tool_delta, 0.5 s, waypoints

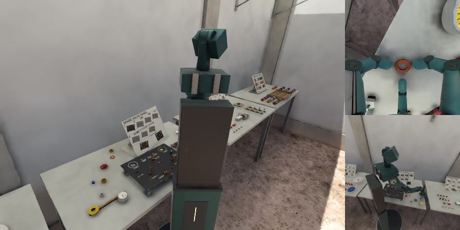R 311 888 1395, 0 100 0, -65 0 -76, 46, tips 0 -31 136, 27 16 136, -27 15 136. Base. Camera 899, 2 42 91, 100 -4 0

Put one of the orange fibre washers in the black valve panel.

R500500512500500500499t500500500i500500500m500500500 B500500500
